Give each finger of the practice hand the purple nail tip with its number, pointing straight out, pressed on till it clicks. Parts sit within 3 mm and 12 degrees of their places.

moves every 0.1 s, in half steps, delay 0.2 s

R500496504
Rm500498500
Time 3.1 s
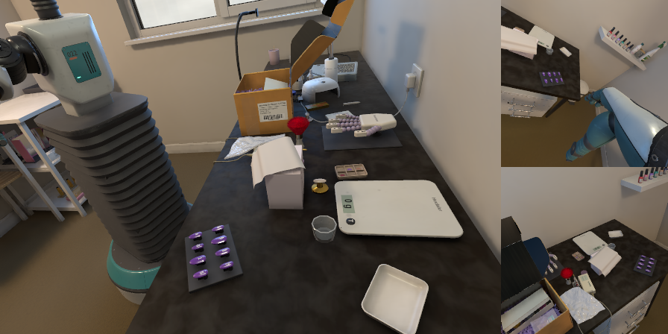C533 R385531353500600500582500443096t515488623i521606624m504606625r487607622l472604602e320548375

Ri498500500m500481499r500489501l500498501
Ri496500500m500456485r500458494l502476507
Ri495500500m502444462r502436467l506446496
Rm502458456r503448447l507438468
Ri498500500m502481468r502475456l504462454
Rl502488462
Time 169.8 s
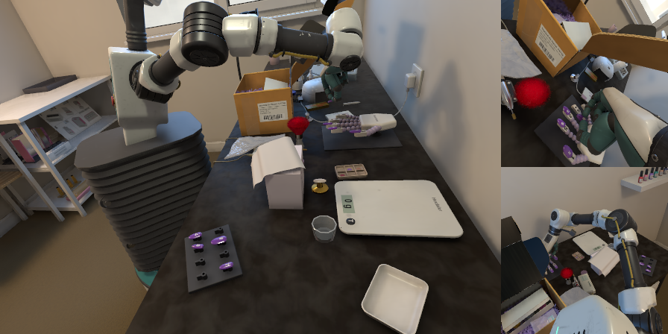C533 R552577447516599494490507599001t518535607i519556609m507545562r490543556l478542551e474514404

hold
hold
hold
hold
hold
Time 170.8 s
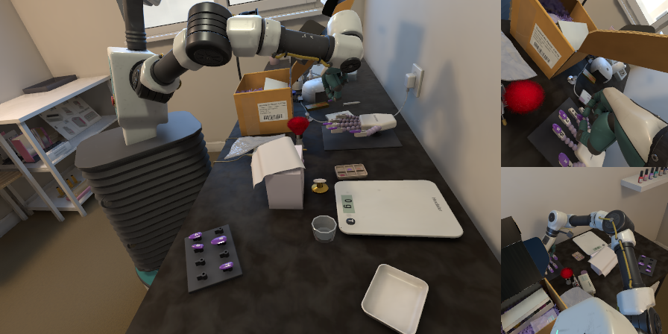C533 R553581450513599499494502600001t518535607i519556609m507545562r490543556l478542551e478516408

R501556550510504517500
R498540538507502511500
R496520521505500506500
hold
hold
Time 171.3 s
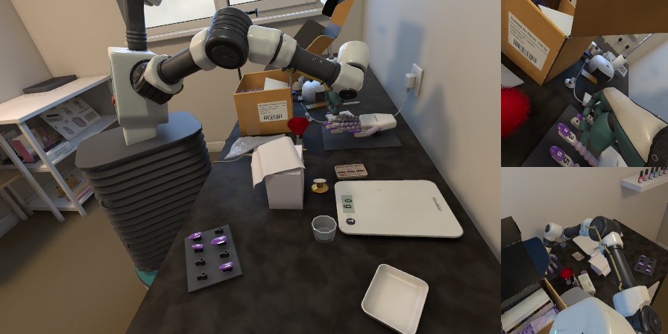C533 R554593460499600507498493600001t518535607i519556608m507545562r490543556l478542551e486519417

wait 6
R496494500
hold
hold
hold
R498502500
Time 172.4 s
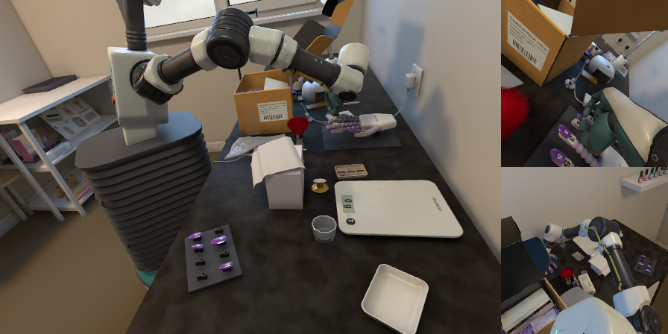C533 R554593460499600507497493600001t518535607i519556608m507545562r490543556l478542551e486519417

R496510500502498498500
R496512502504496498500
R494510503
R496504502
hold
hold
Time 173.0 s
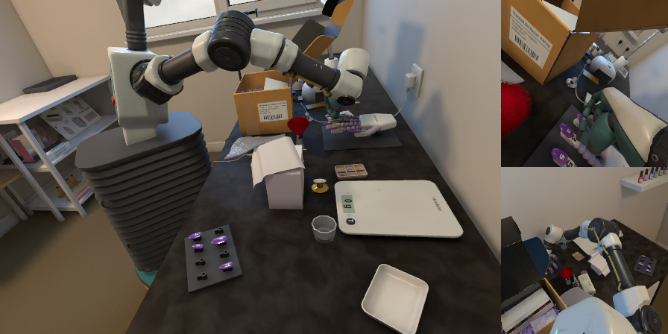C533 R554596460500600509496491600001t518535607i519556608m507545562r490543556l478542551e486521418

R496496500
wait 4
Rt501506497
hold
hold
R496498500
R496500500502500500500t501507497i501491494
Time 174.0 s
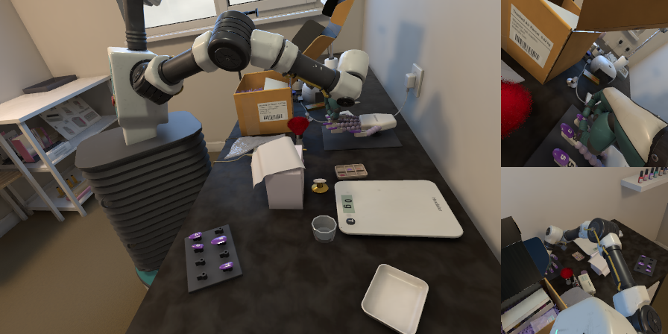C533 R554596460500600509496491600001t518535607i519556608m507545562r490543556l478542551e486521417

R496502500
R496504500
hold
hold
hold
